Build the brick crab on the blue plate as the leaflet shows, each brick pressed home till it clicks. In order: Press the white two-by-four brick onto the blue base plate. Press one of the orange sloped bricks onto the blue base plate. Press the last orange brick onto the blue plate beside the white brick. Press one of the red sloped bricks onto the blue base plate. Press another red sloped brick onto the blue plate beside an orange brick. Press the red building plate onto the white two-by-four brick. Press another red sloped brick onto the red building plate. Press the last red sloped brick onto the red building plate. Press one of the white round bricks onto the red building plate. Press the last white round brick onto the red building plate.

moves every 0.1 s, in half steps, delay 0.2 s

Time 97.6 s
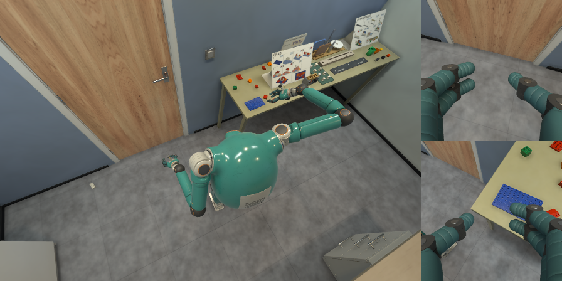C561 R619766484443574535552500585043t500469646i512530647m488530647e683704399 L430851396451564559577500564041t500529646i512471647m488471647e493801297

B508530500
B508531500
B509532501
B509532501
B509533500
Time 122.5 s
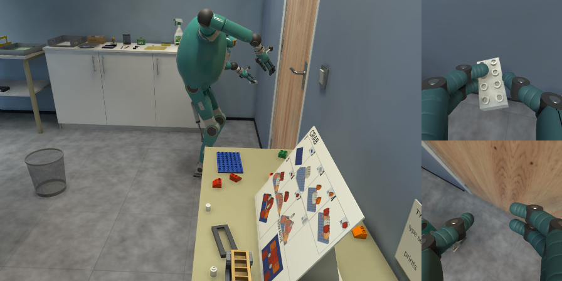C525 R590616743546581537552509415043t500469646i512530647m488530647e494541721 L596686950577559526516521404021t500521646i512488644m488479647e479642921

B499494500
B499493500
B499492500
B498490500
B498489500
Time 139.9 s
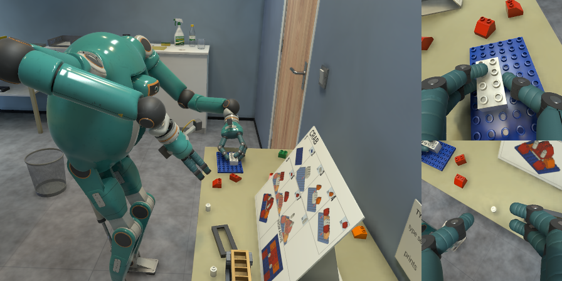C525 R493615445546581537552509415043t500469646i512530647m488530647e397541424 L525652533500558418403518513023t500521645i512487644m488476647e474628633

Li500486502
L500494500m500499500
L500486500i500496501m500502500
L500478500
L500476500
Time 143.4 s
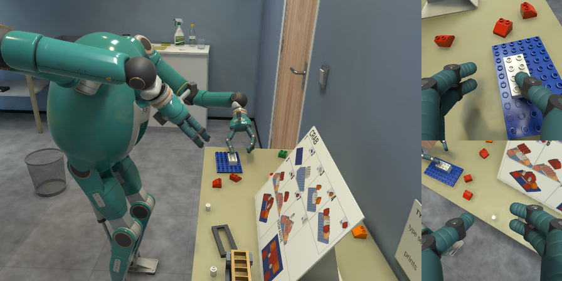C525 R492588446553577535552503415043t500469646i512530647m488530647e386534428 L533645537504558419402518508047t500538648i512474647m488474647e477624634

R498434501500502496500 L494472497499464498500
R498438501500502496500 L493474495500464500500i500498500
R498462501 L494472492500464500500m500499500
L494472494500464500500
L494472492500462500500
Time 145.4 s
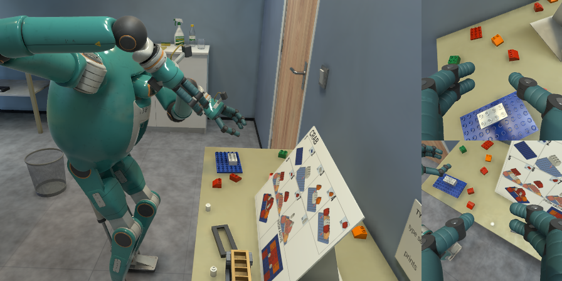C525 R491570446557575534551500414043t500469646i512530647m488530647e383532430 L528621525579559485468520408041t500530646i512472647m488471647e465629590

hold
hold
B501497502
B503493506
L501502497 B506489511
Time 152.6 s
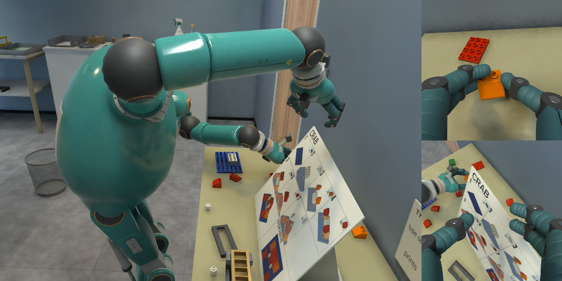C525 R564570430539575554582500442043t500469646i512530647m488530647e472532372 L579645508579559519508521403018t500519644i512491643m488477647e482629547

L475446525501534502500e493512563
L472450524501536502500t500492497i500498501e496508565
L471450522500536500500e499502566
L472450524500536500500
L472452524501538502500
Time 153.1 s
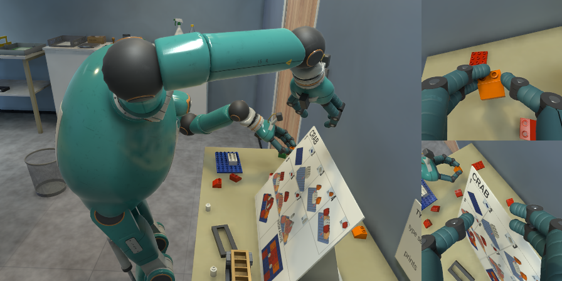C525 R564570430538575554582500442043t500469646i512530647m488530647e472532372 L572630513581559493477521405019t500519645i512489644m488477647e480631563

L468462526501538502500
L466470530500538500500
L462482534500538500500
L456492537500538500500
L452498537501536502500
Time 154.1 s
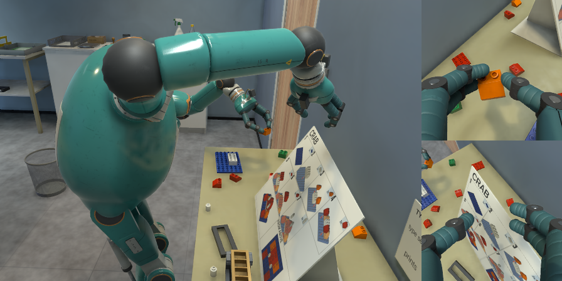C525 R564570430539575554582500442043t500469646i512530647m488530647e472532372 L548620529557559443421521443019t500519645i512489644m488477647e468627600

L455512535500538500500
L459520533501538502500
L462530531501538502500
L465538528500538500500
L466544525500538500500
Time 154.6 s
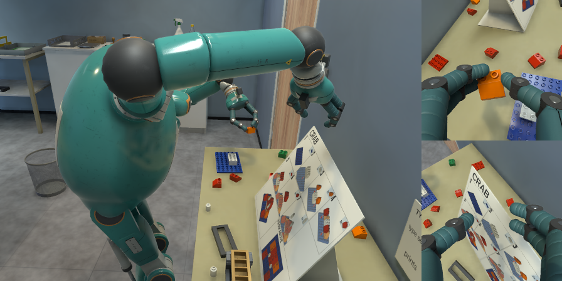C525 R564570430539575554582500442043t500469646i512530647m488530647e472532372 L536623538533559426406521474019t500519645i512489644m488477647e459623612

L466548525501538502500
L469552523503536501500
L475554520502530499500
L481556515500522500500
L489556508501514502500
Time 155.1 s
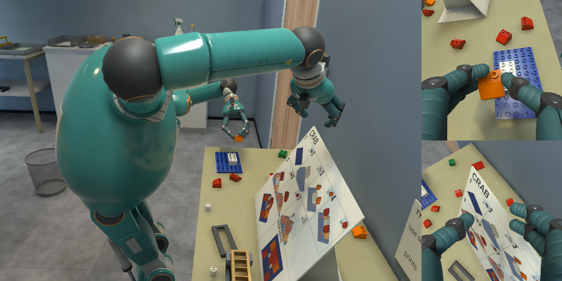C525 R564570430539575554582500442043t500469646i512530647m488530647e472532372 L526636544508559419403522506019t500519645i512489644m488477647e455623613

L495546503
L498530501
L500516500
hold
hold
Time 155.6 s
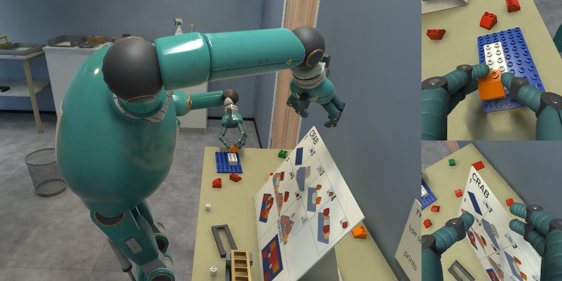C525 R564570430539575554582500442043t500469646i512530647m488530647e472532372 L525646545503559419403521512019t500519645i512489644m488477647e453625612

hold
L495504498498500496500t500492498m500516495
L490510498496498493500
L486512499496496493500
L487510498497496495500
L492510498498496496500t500492497i500499500m500513495
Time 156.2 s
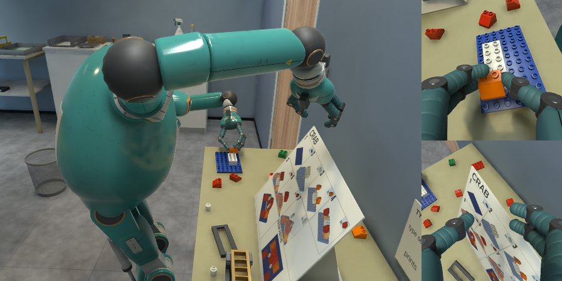C525 R564570430539575554582500442043t500469646i512530647m488530647e472532372 L523648545505557418403524511019t500520645i512489644m488478647e449627612

L497508495t500493498m500512496
L500504496i500498501
Lm500513496
L500502500t500492497i500499500
hold
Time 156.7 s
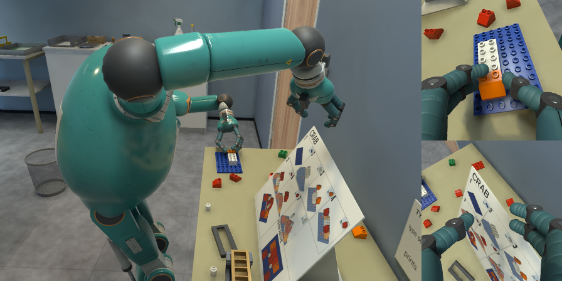C525 R564570430539575554582500442043t500469646i512530647m488530647e472532372 L522650544508556418404526508021t500521645i512488644m488478647e447628611

hold
hold
L503502501501504502500t500490497i500502500m500515495
L503502501500506504500
L502502499
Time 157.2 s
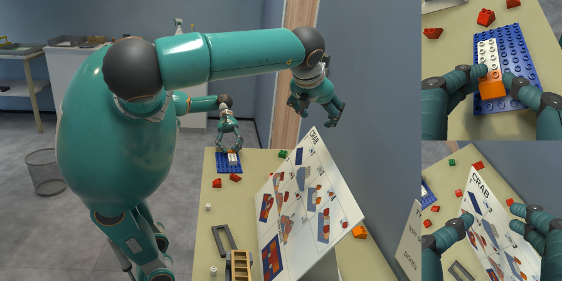C525 R564570430539575554582500442043t500469646i512530647m488530647e472532372 L522650544507557418404526509020t500520645i512488644m488478647e448628611

hold
L499502498t500491497m500514496
L500504500t500492498i500499500m500513496
L500508500
L500514500t500493498
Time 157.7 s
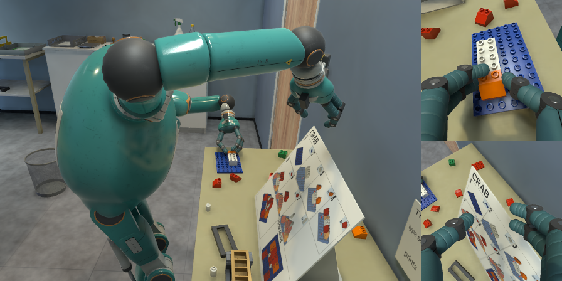C525 R564570430539575554582500442043t500469646i512530647m488530647e472532372 L522650544505556418404524511019t500520645i512489644m488478647e449628611

L500518500
L500520500i500499500
L500518500
hold
Lt500493498i500501500m500515495
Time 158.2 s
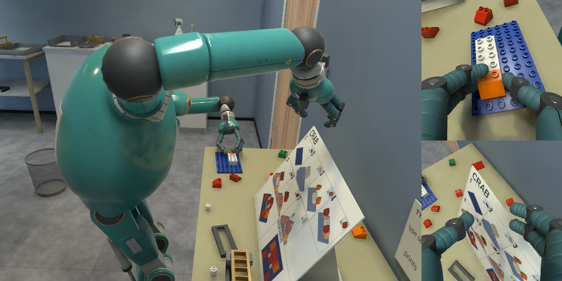C525 R563570430539575554582500442043t500469646i512530647m488530647e472532372 L522652544505556417404525511020t500520645i512488644m488478647e449628610

Lt500492498m500516495
Lt500494499m500512497
L501512502t500498499m500504499
L501508502t500501500i500498500m500499500
L500504500t500503500i500497500m500498500
L501500502t500504500i500495500m500497500
L503498501t500505500i500494500m500496500
Lt500507501i500491502
L500498500t500506501i500491502m500499500
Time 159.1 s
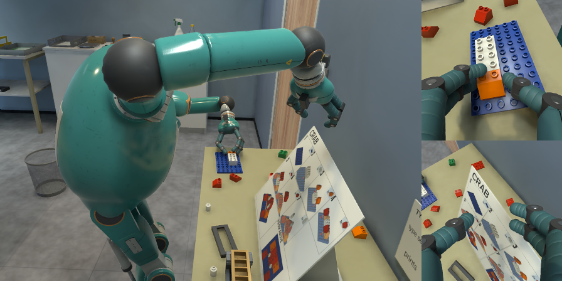C525 R564570430539575554582500442043t500469646i512530647m488530647e472532372 L522651544505556418404524511026t500523645i512484644m488474647e449628611

L498496501t500504501i500493502m500501500
L498488501i500495501
L500478500t500499500
L500472500t500499500
L502472499
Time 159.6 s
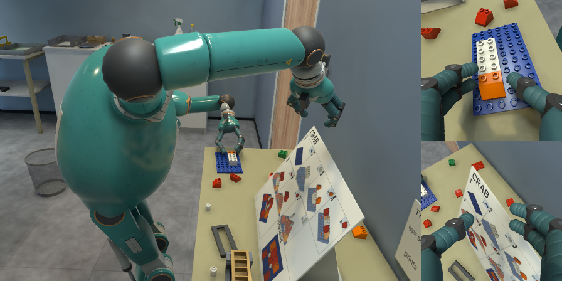C525 R564570430539575554582500442043t500469646i512530647m488530647e472532372 L522649544505557418404524511037t500528646i512475646m488473647e449628611

L513480500
L528488501
L533498503
L530506502
L517518502
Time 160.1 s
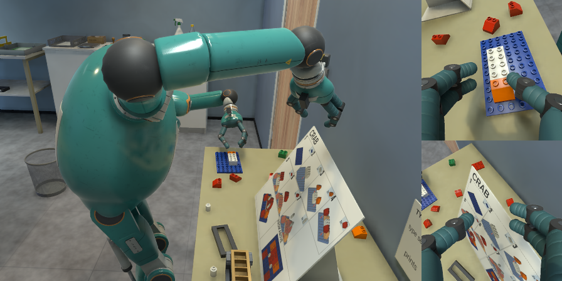C525 R564570430539575554582500442043t500469646i512530647m488530647e472532372 L527644544505556418404524511036t500527646i512474646m488473647e454626611

L505522502
L500518500
L500510500
L500514500
L500520500t500501500
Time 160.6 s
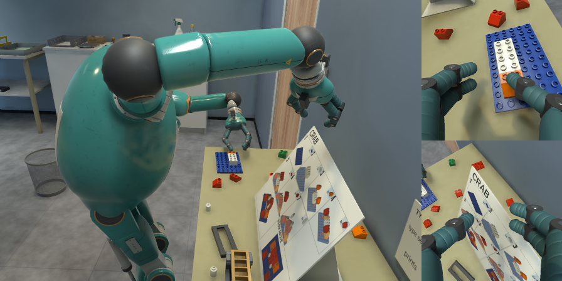C525 R563570430539575554582500442043t500469646i512530647m488530647e472532372 L529647545505556417404524511036t500527645i512474646m488473647e456626610

L500526500
L500530500t500503501
L501530502t500505502
Lt500507503
Lt500509504
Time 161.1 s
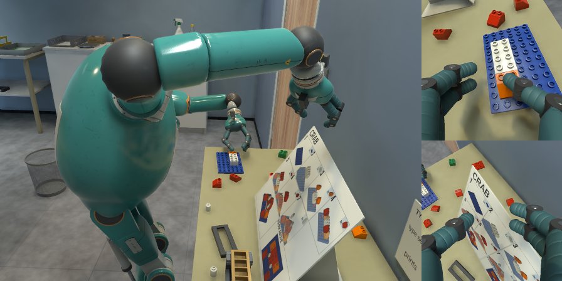C525 R563570430539575554582500442043t500469646i512530647m488530647e472532371 L529648544504555416403524511031t500522643i512474646m488473647e456626609

Lt500511504
L504526503t500512504
L505520502t500513504
L507512501t500514504
L509504500
L506498499t500512503
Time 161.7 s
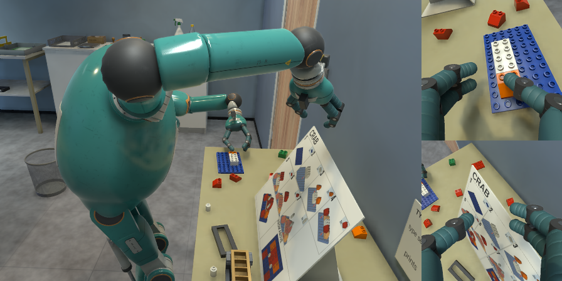C525 R563570430538575554582500442043t500469646i512530647m488530647e472532372 L530648544504555417403523511034t500525645i512474646m488473647e457626609

L504494498
L500486500
L495468507500492500500t500503501
L492450518500482504500t500495499
L482444539499474507500t500492498e459490529
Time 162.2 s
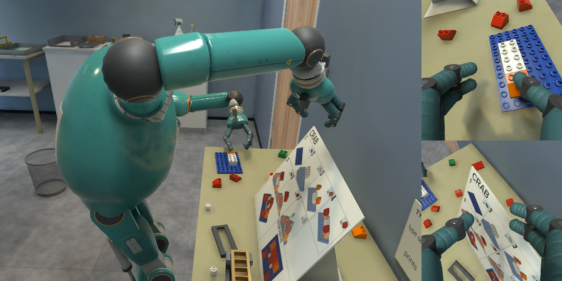C525 R564570430539574554582500442043t500469646i512530647m488530647e472532372 L531644545506556418403524509045t500536648i512474646m488473647e457625611

L475446559498468508500t500496498i500495500m500496500
L469454573498466508500
L467462579498468508500
L465468580498468508500
L465472582498468510500
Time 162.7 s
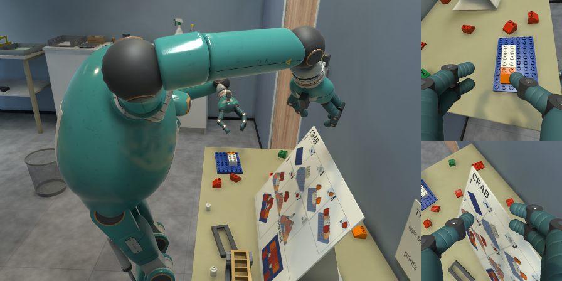C525 R564570430539574554582500442043t500469646i512530647m488530647e472532372 L524630561525557422403517481044t500531646i512470646m488470647e441621620

L465476582498468510500
L466480584498468510500
L463482583498468510500e426480510
L466482584498468508500
L466482584499468507500
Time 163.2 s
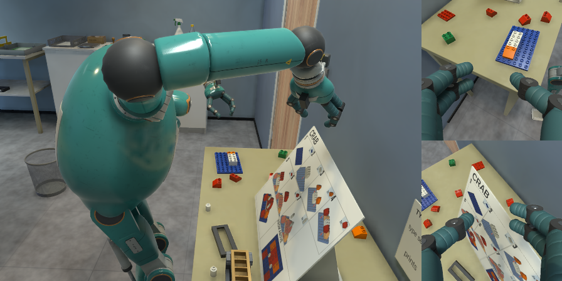C525 R564570430539574554582500442043t500469646i512530647m488530647e472532371 L514623583543560432412508452045t500531646i512469646m488470647e420614627

L466484584500466509500
L466484584498466510500
L468482580498468510500
L476484565499476507500
L485488544500484504500
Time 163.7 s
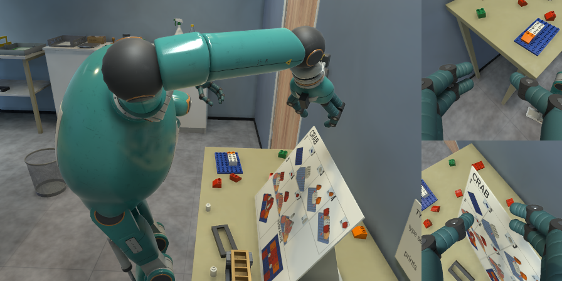C525 R564570430539574554582500442043t500469646i512530647m488530647e472532372 L505618606557563447431501428045t500531646i512469646m488470647e403607627

L493494522
L498498505501496502500
hold
L500502500500500500500
hold
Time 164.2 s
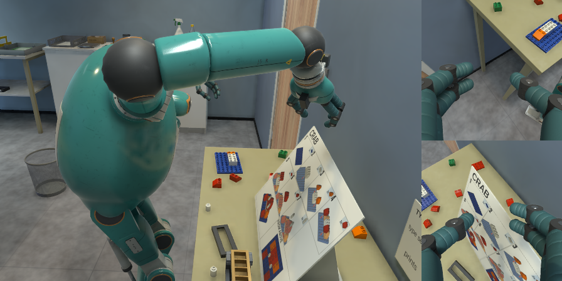C525 R564570430539575554582500442043t500469646i512530647m488530647e472532372 L503616611559565452437500422045t500531646i512469646m488470647e400605627

hold
hold
B502497500
B506490500
B510483500
B514476500
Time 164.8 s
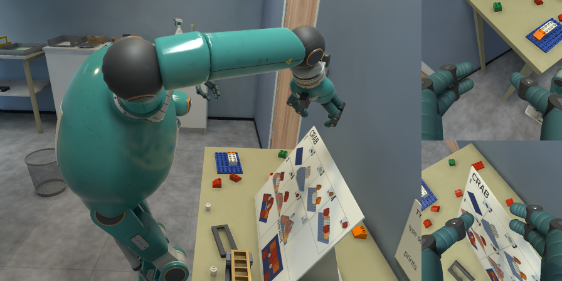C525 R564569429539575554582500442043t500469646i512530647m488530647e473532370 L504616611559564451437500423045t500531646i512469646m488470647e402605625

B517471500
B519468500
B520467500
B520467500
B518469501
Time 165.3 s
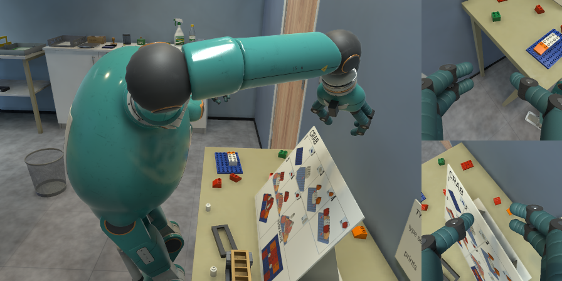C525 R578570416539575554582500442043t500469646i512530647m488530647e486532358 L517616598559564452437500423045t500531646i512469646m488470647e414605613

B516473501
B514477500
B510483500
B506490500
hold
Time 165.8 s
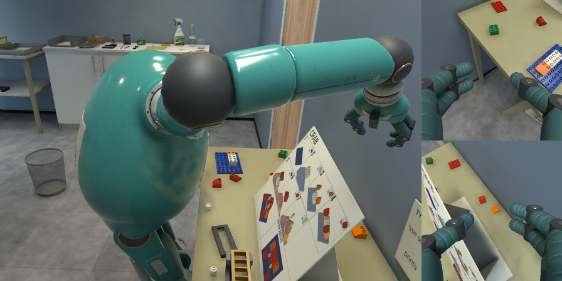C525 R590570405538575555582500442043t500469646i512530647m488530647e498532346 L529616586559565452437500423045t500531646i512469646m488470647e426605601

hold
hold
hold
hold
hold
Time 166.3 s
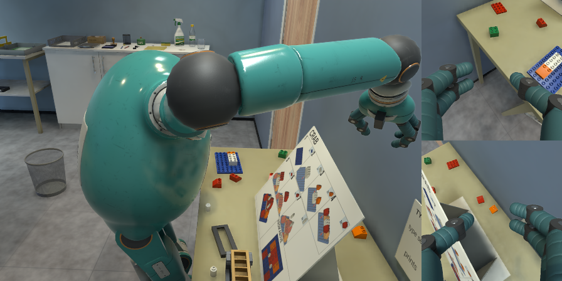C525 R590570404539575554582500442043t500469646i512530647m488530647e498532346 L529616586559564452437500423045t500531646i512469646m488470647e426605601

hold
R498502513502496499500t500501500i500499500m500499500
R494506528504492495500
R492512552510486493500
R489516572512480489500
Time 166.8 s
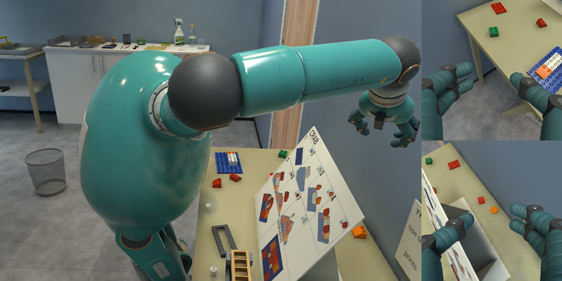C525 R590570407538573557583500445043t500470646i512529647m488529647e499532346 L529616586559564452437500423045t500531646i512469646m488470647e427605601

R486520589515474485500
R484520597516472483500
R486522601517472482500
R489520603516472480500
R490520605516474478500
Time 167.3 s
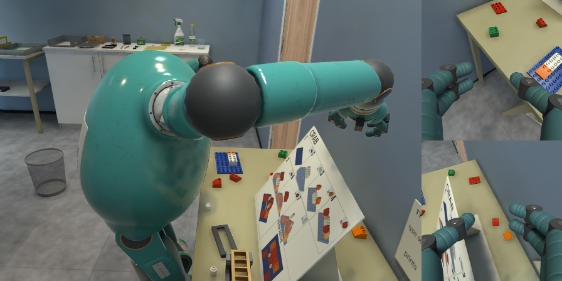C525 R586575431532560574593494465042t500470646i512529647m488529647e506536345 L529616586559564452437500423045t500531646i512469646m488470647e427605601

R492518604516474475500
R497516604516476475500
R504516605516478475500
R511514605515480474500
R513512604513482473500e589546543
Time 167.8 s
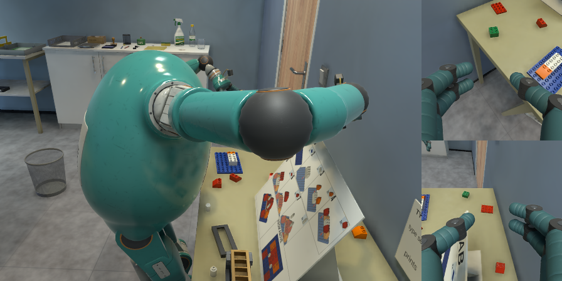C525 R584580460524541588596476485042t500470646i512529647m488529647e526545350 L529616586559564452437500423045t500531646i512469646m488470647e427605601

R511508601505484470500e584524555
R509508597496484468500e577498563
R506510583488486470500e562470565
R503512569484488474500e547446568
R502516558481490476500e536426572
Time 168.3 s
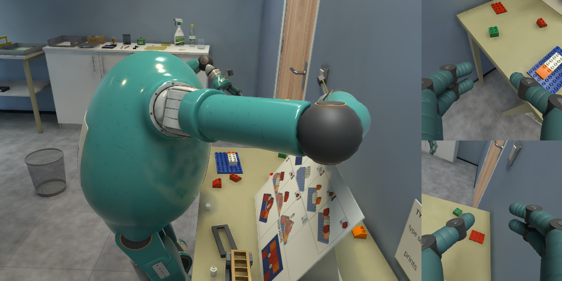C525 R587583487520534592587451500042t500470646i512529647m488529647e547549365 L530616586559564452437500423045t500531646i512469646m488470647e427605601

R502522551477490478500e529422575
R509526543473490478500e522424579
R513532536469490480500e520444576
R516534526466490484500e519468565
R518542517466490487500e519488553
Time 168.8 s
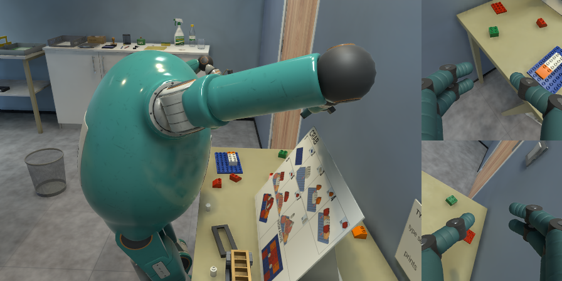C525 R588589500519550585574436521042t500470646i512529647m488529647e555531385 L529616586559564452437500423045t500531646i512469646m488470647e427605601

R522546511467490488500
R524548507467490488500
R527554499464490492500
R527552495465488494500
R527556490466488496500
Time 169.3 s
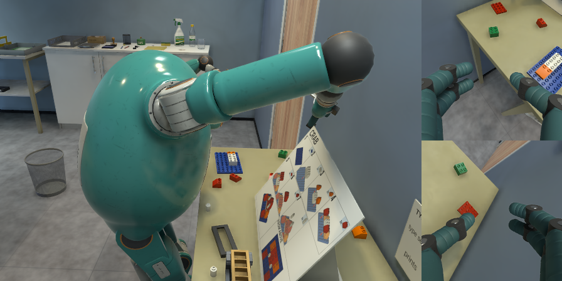C525 R594602503518572567564440548042t500470646i512529647m488529647e561532399 L529616586559564452437500423045t500531646i512469646m488470647e427605601

R526560486466488496500
R525562482464488496500e514510552
R523564479464488496500
R517568473464486496500
R512566467467486497500
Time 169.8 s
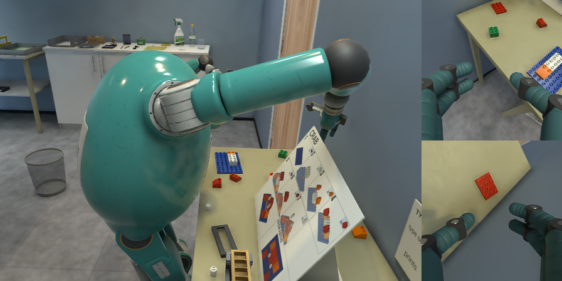C525 R600619498514590542555458572042t500470646i512529647m488529647e565537411 L529616586559564452437500423045t500531646i512469646m488470647e427605601

R506542477481492499500
R502514492493498499500
R500500500
hold
hold
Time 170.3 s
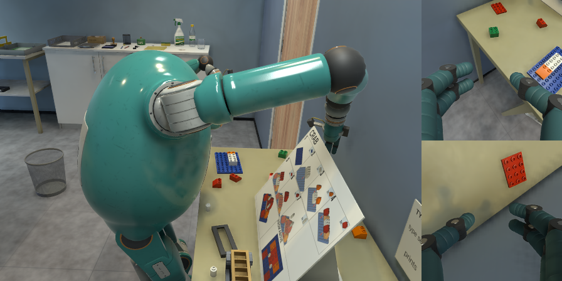C525 R602629493513595528549469582042t500470646i512529647m488529647e566540416 L529616586559564452437500423045t500531646i512469646m488470647e427605601

hold
R494506489497498499500
R492512477494494497500
R496522459488490495500
R503530442481486494500e499498489
R508528421477480494500e496494480
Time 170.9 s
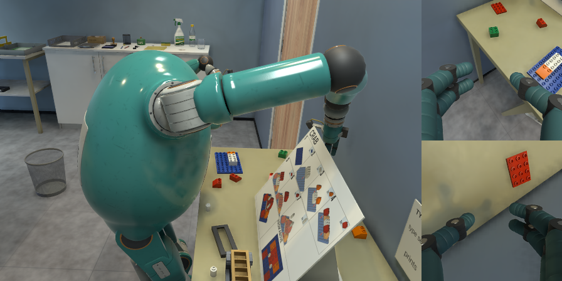C525 R601631490514596525546471584042t500470646i512529647m488529647e566540414 L529616586559564452437500423045t500531646i512469646m488470647e427605601

R515518408477476492500e494492463
R513504400479474491500e488486448
R508498396481472490500e483484439
R506488397483470489500e476478434
R502492397484470491500e474482434
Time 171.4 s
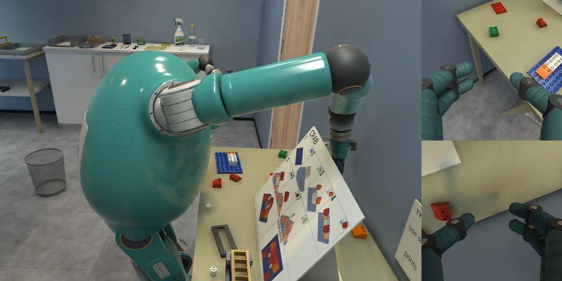C525 R604636466518598510526486596042t500470646i512529647m488529647e564537403 L530616586559564452437500423045t500531646i512469646m488470647e427605601

R503498399485470492500
R502510402484470495500e476514429
R505522416484472500500e483524443
R505534434487476505500e493522470
R502538458490484507500
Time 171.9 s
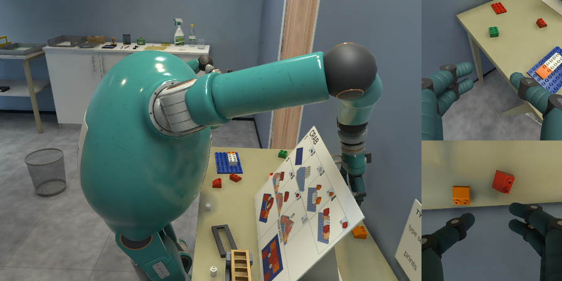C525 R605635439524597501497499600042t500470646i512529647m488529647e557537385 L529616586559564452437500423045t500531646i512469646m488470647e427605601

R505526479495492507500
R501516493
hold
R500500500
hold
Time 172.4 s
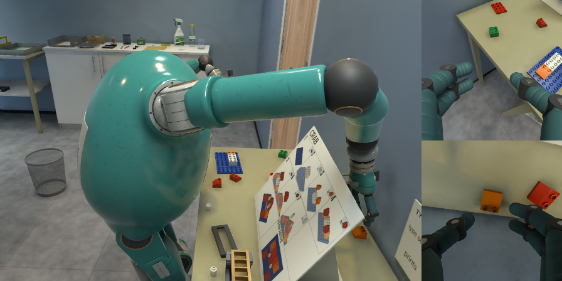C525 R606642430519598498486505599042t500470646i512529647m488529647e558540384 L530616586559564452437500423045t500531646i512469646m488470647e426605601

R500504500
R501522497
R502542495
R502544495
R502536499
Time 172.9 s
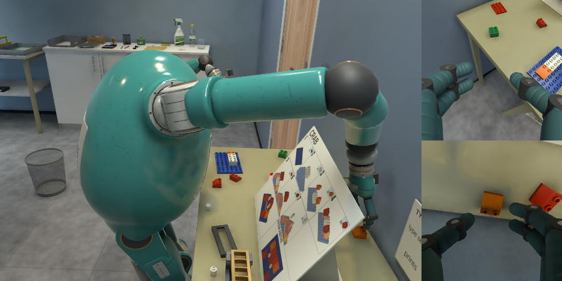C525 R606647430519598498486505599042t500470646i512529647m488529647e559543385 L529616586559564452437500423045t500531646i512469646m488470647e426605601

R500524500
R500516500
R500508500
hold
hold
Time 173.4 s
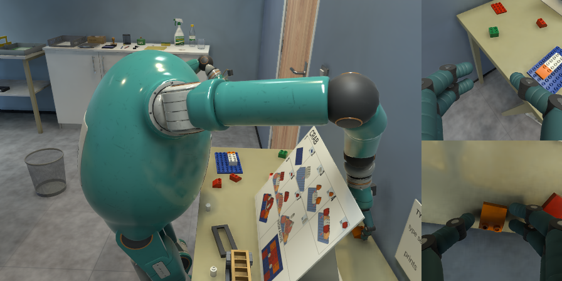C525 R606653429519598498486505599042t500470646i512529647m488529647e561547386 L529616586559564452437500423045t500531646i512469646m488470647e426605601

Rt500504500i500496500m500496500
Rt500504499i500498499m500498499
R500498500498502501500t500503500i500497500m500497500
Rt500505500i500495500m500496500
R500500500500500500500i500496500
Rt500505500i500496500m500496500
Rt500505500i500496500m500496500
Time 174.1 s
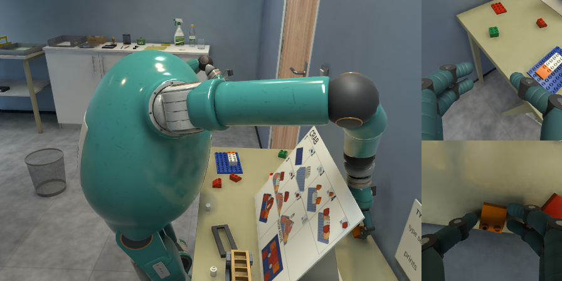C525 R606653430519598497487506599032t500475645i512525646m488525646e561547386 L529616586559564452437500423045t500531646i512469646m488470647e426605601

Rt500501500i500496500m500496500
Rt500501500i500499500m500499500
Rt500507498i500496499m500496499
Rt500514495i500492497m500492497
Rt500516493i500489496m500489496
R500494500t500515494
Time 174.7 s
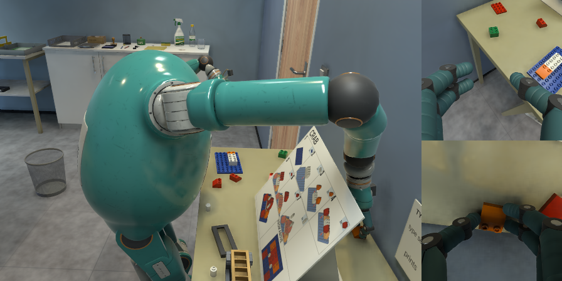C525 R606653429519598497487505599026t500479646i512522647m488522647e561547386 L529616586559564452437500423045t500531646i512469646m488470647e427605601

R500486500i500487496m500488496
R497472504500498500500m500487496
R494458506501492502500e489472492
R484446517502482504500
R477442533503470505500
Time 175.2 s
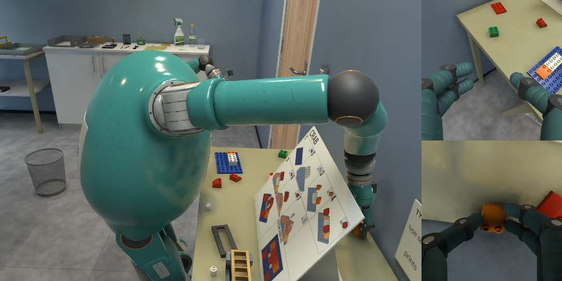C525 R606649430519598498486505599025t500481645i512522647m488523646e559543385 L530616586559564452437500423045t500531646i512469646m488470647e427605601

R474454545503464505500
R478474552502464508500
R486486567500464509500
R494488578498464508500e526500557
R502490592496464509500e532504576
